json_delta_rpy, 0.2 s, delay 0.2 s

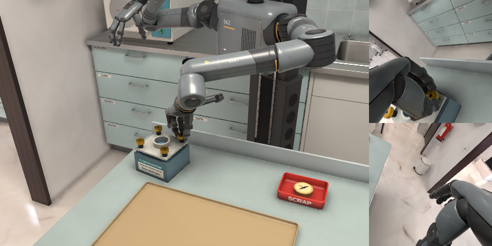R 477 -225 1188, 1 0 -100, 100 0 1, 96, tips 17 -13 122, 29 106 123, 6 107 125, -18 107 121. L 544 164 975, 0 -1 -100, 20 98 -1, 16, tips 19 -32 123, 25 -65 124, 6 -65 124, -14 -43 56. Base. Camera 1141 962 1570, -53 -70 -49, -78 62 -3

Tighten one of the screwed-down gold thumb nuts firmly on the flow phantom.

{"left": {"position": {"x": 0.3, "y": 0.0, "z": 1.3}, "rotation": {"roll": 0.3, "pitch": 0.0, "yaw": -0.3}, "grip": 0.19, "thumb": {"thumb_x": 0.5, "thumb_y": 8.3, "thumb_z": 1.8}, "index": {"index_x": 0.0, "index_y": -5.1, "index_z": 0.7}, "middle": {"middle_x": 0.0, "middle_y": -5.1, "middle_z": 1.1}}}
